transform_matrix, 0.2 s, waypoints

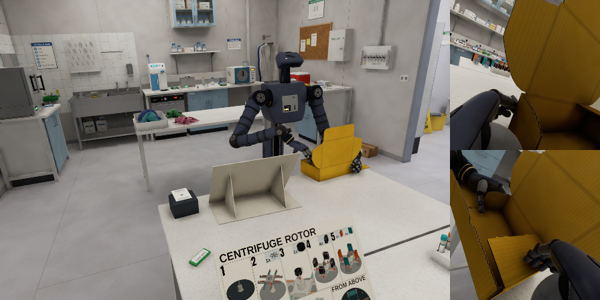R 482 -134 88, 12 11 -99, 73 66 16, 83, tips 15 -1 124, 21 95 125, 3 97 125, -12 96 122, -27 96 106. L 566 113 26, 14 -92 -36, -92 1 -38, 91, tips 24 5 124, 21 -99 126, 4 -104 126, -12 -105 122, -28 -103 103. Base. Camera 1778 -1068 726, -89 31 -34, 34 94 -5
right matrix: -0.672 0.731 0.116 0.482 0.741 0.663 0.109 -0.134 0.003 0.160 -0.987 0.088; gripper: 0.083; thumb: 0.015 -0.001 0.124; index: 0.021 0.095 0.125; middle: 0.003 0.097 0.125; ring: -0.012 0.096 0.122; little: -0.027 0.096 0.106
left matrix: -0.357 -0.923 0.141 0.566 -0.385 0.008 -0.923 0.113 0.851 -0.384 -0.358 0.026; gripper: 0.091; thumb: 0.024 0.005 0.124; index: 0.021 -0.099 0.126; middle: 0.004 -0.104 0.126; ring: -0.012 -0.105 0.122; little: -0.028 -0.103 0.103
base: 0.000 0.000 0.000

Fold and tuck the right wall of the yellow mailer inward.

right matrix: -0.785 0.612 0.097 0.489 0.620 0.775 0.127 -0.139 0.003 0.160 -0.987 0.083; gripper: 0.081; index: 0.021 0.096 0.125; middle: 0.004 0.095 0.125; little: -0.027 0.096 0.107
left matrix: -0.376 -0.917 0.136 0.564 -0.396 0.026 -0.918 0.110 0.838 -0.399 -0.373 0.016; gripper: 0.086; thumb: 0.002 0.004 0.123; index: 0.021 -0.092 0.127; middle: 0.004 -0.104 0.125
